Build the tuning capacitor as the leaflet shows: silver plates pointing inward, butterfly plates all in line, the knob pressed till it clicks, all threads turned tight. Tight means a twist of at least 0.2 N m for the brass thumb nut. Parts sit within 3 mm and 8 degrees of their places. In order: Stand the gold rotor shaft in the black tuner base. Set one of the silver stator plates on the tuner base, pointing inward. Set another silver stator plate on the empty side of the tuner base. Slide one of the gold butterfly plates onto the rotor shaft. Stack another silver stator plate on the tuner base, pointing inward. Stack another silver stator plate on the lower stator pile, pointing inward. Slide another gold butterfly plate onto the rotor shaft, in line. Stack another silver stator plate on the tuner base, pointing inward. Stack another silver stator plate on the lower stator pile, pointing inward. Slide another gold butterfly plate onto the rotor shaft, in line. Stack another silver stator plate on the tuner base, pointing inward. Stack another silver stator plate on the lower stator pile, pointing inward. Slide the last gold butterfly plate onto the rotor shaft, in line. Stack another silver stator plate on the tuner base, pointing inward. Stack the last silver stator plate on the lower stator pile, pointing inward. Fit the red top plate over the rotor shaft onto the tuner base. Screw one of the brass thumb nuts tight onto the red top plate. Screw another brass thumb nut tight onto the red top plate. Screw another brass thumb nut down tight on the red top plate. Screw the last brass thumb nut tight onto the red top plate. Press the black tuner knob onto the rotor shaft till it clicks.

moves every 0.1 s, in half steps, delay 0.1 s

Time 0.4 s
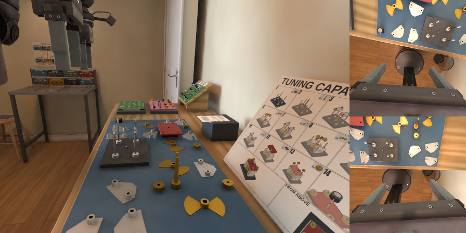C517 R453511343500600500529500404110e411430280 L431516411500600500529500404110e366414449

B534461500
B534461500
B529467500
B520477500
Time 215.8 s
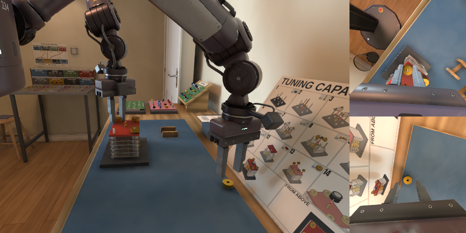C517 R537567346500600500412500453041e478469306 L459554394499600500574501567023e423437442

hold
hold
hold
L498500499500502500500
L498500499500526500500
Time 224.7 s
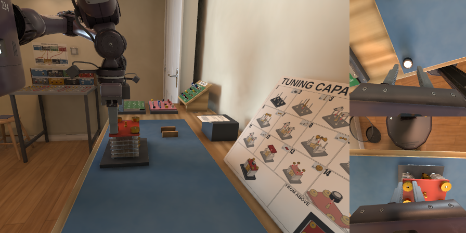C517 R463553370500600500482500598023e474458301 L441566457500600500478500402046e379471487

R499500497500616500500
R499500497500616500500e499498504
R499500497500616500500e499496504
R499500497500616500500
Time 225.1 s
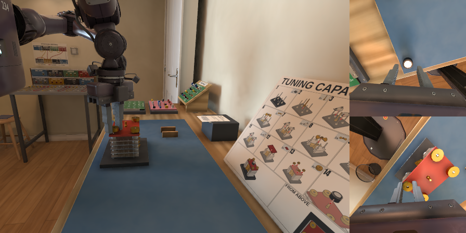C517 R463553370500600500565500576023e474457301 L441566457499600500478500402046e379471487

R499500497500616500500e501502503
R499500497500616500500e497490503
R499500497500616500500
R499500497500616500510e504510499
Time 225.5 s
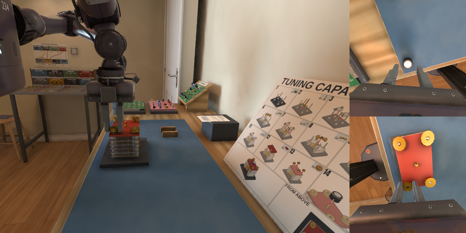C517 R463553370500600500600500498023e474457302 L441566457499600500478500402046e379471487

R497500497500616500509e502504501
R497500497500600500500
R499498497500518500500
R499496497500430500500
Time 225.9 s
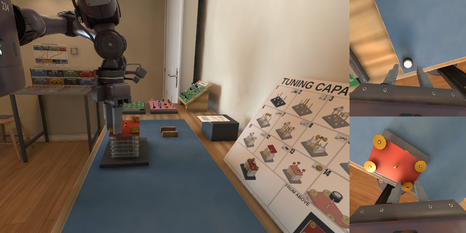C517 R463553369500600500565500424033e475459301 L441566457499600500478500402046e379471487

R499498497500390500500e494478506
R499498497500384500500
R498498499500384500500e492478505
R499500497500384500500
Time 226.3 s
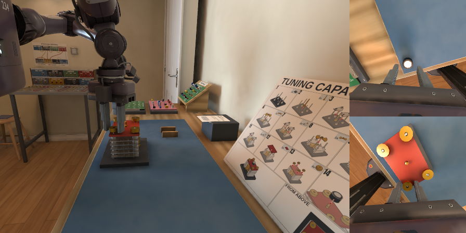C517 R463553369500600500598500483032e474456302 L441566457500600500478500402046e379471487

R499500497500384500500e491478507 L499498497
R498498499500384500500
R499498497500384500500e488476509
R499498497500384500500
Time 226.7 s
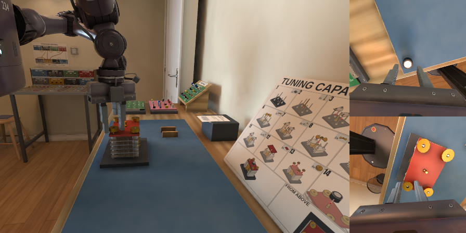C517 R463553370500600500576500565032e472451303 L441566457499600500478500402046e379471487

R499498497500384500500e488476509
R497500497500386500500
R497500497500384500500e486476510
R499498497500384500500
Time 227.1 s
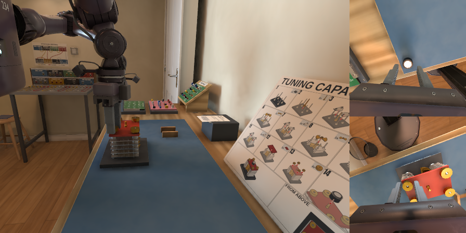C517 R463553370500600500498500600032e469446305 L441566457500600500478500402046e379471487

R501498498500384500500e483476511
R499500497500384500500
R499498497500386500500e483476513
R499498497502386501500
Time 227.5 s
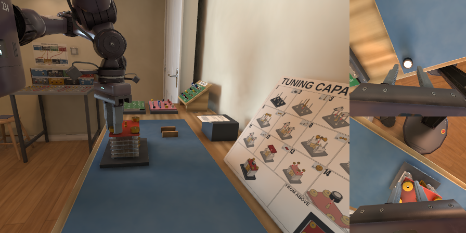C517 R463553370500600500420501561032e465440308 L441566457499600500478500402046e379471487

R499500497499384502500
R499500497500384500500e480476520
R498498499500384500500
R497498497500386500500e493492508
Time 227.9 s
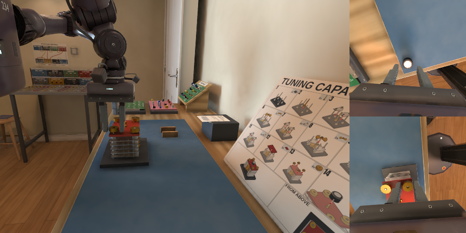C517 R463553370500600500403500477032e461435311 L441566457499600500478500402046e379471487

R499500497500386500500
R499500497500384500468e504506499
R499500497500384500500
R499500497499392502500
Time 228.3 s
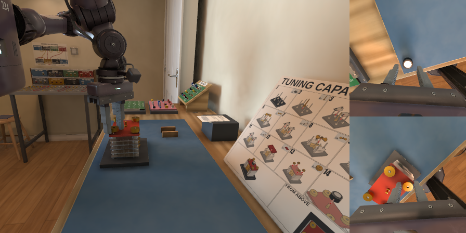C517 R463553370501600500456500410032e459433312 L441566457499600500478500402046e379471487

R499500497500434500500
R498498499500478500500
hold
R499500497
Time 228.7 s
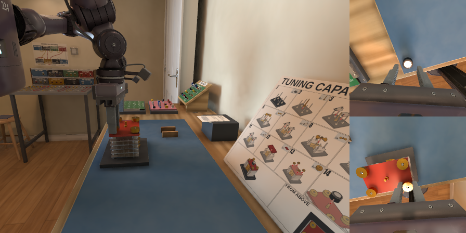C517 R463553370500600500506500400023e457432313 L441566457500600500478500402046e379471487

hold
hold
R499498497500550500500
R499498497500598500500
R499498497500614500500e522522487
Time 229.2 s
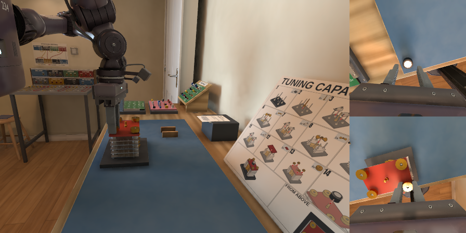C517 R463553370500600500491500400023e459433312 L441566457500600500478500402046e379471487

R499498497500616500500
R499498497500616500500
R499498497501616498500
R499498497501614498500e516522491
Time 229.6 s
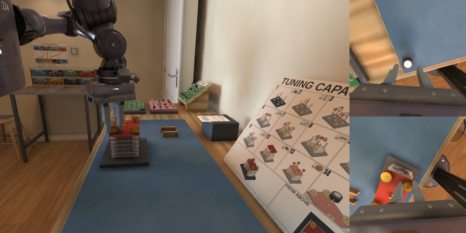C517 R463553370500600500417500444023e464438309 L441566457499600500478500402046e379471487

R499498497500616500500
R499498497500616500500
R499498497501616498500e515522493
R499498497501616498500
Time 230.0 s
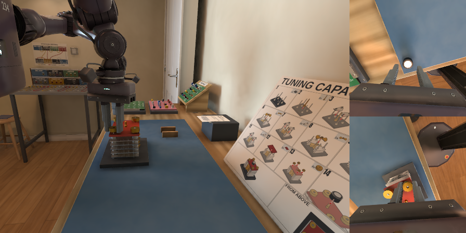C517 R463553370500600500404500528023e467444306 L441566457499600500478500402046e379471487

R499498497500616500500
R499498497500616500500e512524496
R499498497500616500500
R499498497500616500500
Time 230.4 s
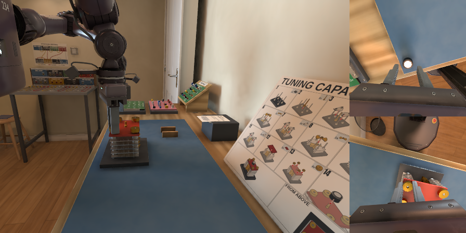C517 R463554370500600500461500592023e471449304 L441566457499600500478500402046e379471487

R499498497500614500500e510520497
R499498497500614500500
R499498497500616500500
R499498497500616500500e509522499
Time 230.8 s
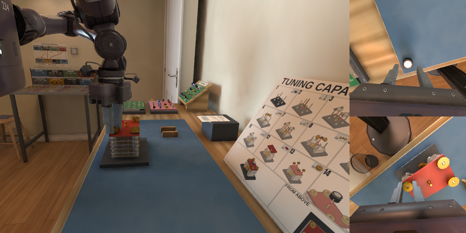C517 R463554370500600500556500583023e474456302 L441566457500600500478500402046e379471487

R499498497500616500500
R499498497500616500500e504510501
R499498497500616500500e499496504
R499498497500616500500
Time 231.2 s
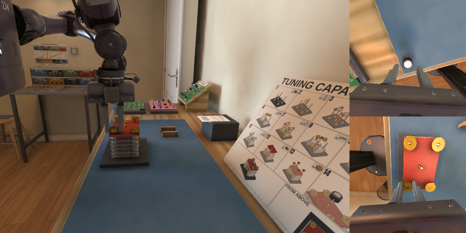C517 R463554370500600500598500520023e475458301 L441566457499600500478500402046e379471487

R499498497500616500510e504514499
R499498497500616500509
R499498497500600500500e499494504
R499498497500518500500
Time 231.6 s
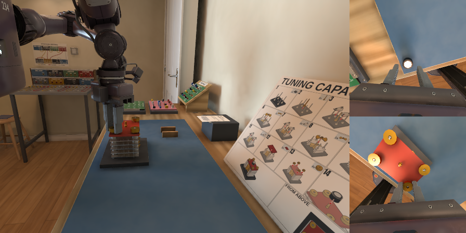C517 R463554370500600500578500437023e475460301 L441566457499600500478500402046e379471487

R499498497500430500500e491474507
R497498497500392500500
R497498497500384500500e491480507
R499500497500384500500
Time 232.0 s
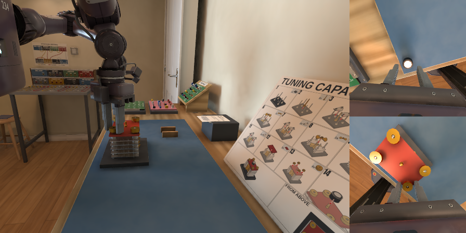C517 R463553370500600500592500461032e473455302 L441566457499600500478500402046e379471487

R499498497500384500500
R499498497500384500500
R499498497500384500500
R497500497500384500500e490480509
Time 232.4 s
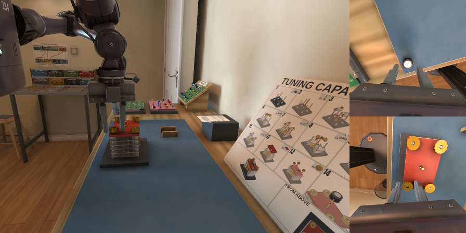C517 R463553370500600500588500547032e472451303 L441566457499600500478500402046e379471487

R497500497500384500500
R499498497500386500500e486476510
R499498497500386500500
R499498497500384500500e485476512
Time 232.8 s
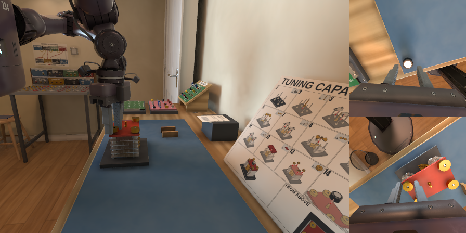C517 R463553370500600500519500598032e469446305 L441566457499600500478500402046e379471487

R499500497502384501500
R499500497502384501500e484476514
R499498497500384500500
R499498497500384500500
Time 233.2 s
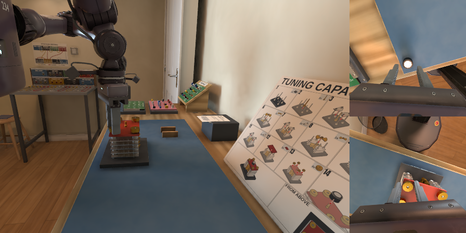C517 R463554370500600500436500577032e466441307 L441566457499600500478500402046e379471487

R498500499500384500500e482478515
R499498497500384500500
R499498497500386500500e477476515
R499498497502386501500
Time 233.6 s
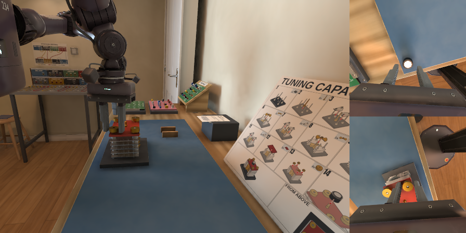C517 R463553370500600499401500488032e460434311 L441566457499600500478500402046e379471487

R499498497502384501500e499498504
R499500497500384500500e506504500
R499500497500384500468e508508501
R499500497500384500500
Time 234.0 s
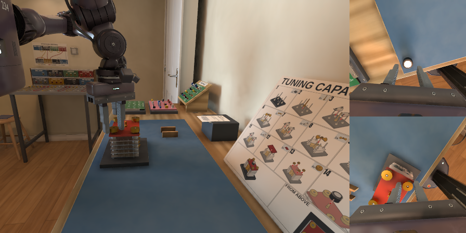C517 R463553370500600500437500422032e459433312 L441566457500600500478500402046e379471487

R499500497500392500500
R497500497500434500500
R496498499500478500500
hold
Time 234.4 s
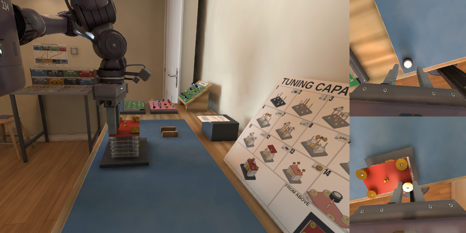C517 R463554370500600500505500400023e458432313 L441566457499600500478500402046e379471487

hold
hold
hold
R497498497500550500500
R497498497500598500500
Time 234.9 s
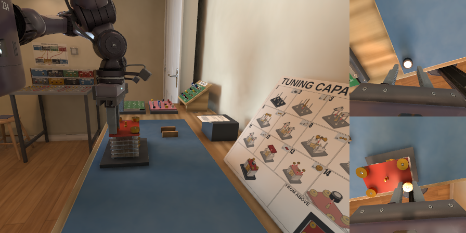C517 R463554370500600500506500400023e458432313 L441566457499600500478500402046e379471487

R497498497500614500500
R496498499500618500500
R498498499500618500500
R498498499500616500500e519524490
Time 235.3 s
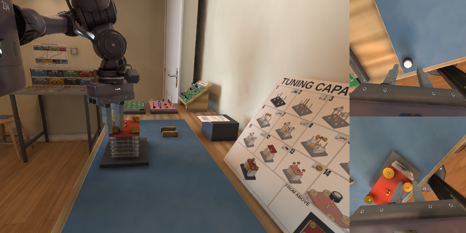C517 R463554369500600500424500435023e464439309 L441566457499600500478500402046e379471487

R498498499500616500500
R498498499500616500500
R498498499500616500500e517524489
R498498499500616500500
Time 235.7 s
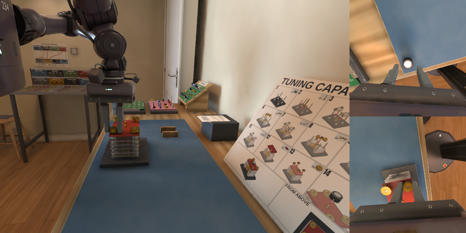C517 R463554369500600500400500506023e467443307 L441566457499600500478500402046e379471487

R498498499500616500500
R498498499501616498500e515526493
R501498498501614498500
R501498498501616498500e511520493
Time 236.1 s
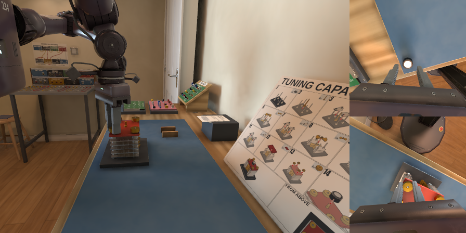C517 R463554369500600500442500581023e470448304 L441566457499600500478500402046e379471487

R501498498501616498500
R501498498500616500500
R501498498500616500500e510522497
R501498498500616500500
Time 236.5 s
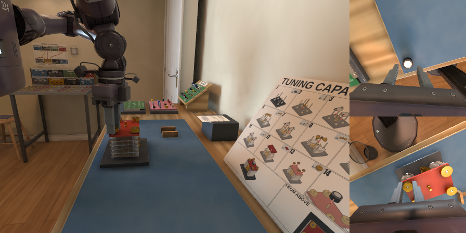C517 R463554370500600500526500597023e473454302 L441566457500600500478500402046e379471487

R499498497500616500500
R499498497500616500500e507518498
R499498497500616500500e499498504
R499498496500616500500e497494503
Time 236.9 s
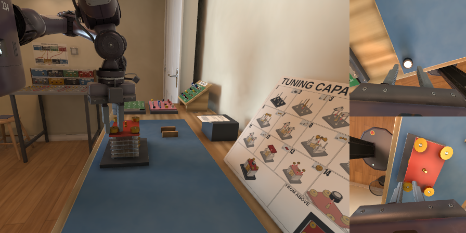C517 R463554370500600500595500531023e474458301 L441566457499600500478500402046e379471487

R499498496500616500500
R499498496500616500510e504512501
R499498497500616500509e498496506
R499498497500600500500
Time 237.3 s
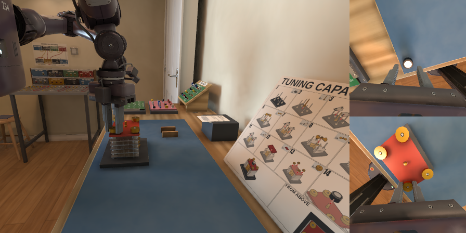C517 R463554370500600500589500455023e475459301 L441566457499600500478500402046e379471487

R497498497500518500500e499496504
R497498497500430500500
R497498497500390500500e491478507
R499498497500384500500
